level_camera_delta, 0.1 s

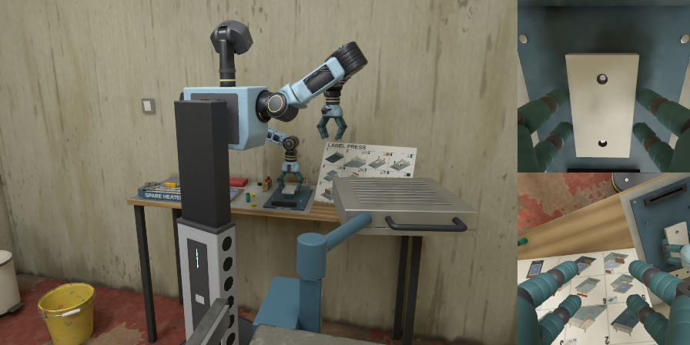R 310 235 1551, 0 100 0, -81 0 58, 45, tips 19 -31 131, 19 30 131, -19 30 131, -19 -30 131. L 145 510 1705, -2 100 -1, 96 2 -28, 59, tips 19 37 130, 19 -39 131, -19 -38 131, -19 37 131. Base. Camera 1426, 0 25 97, 100 2 0

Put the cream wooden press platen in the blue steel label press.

R500500500500500500501t500501500i500501500m500501500r500499500 L486468501500500500505t500503501i500499500m500498500r500503500 B500500500
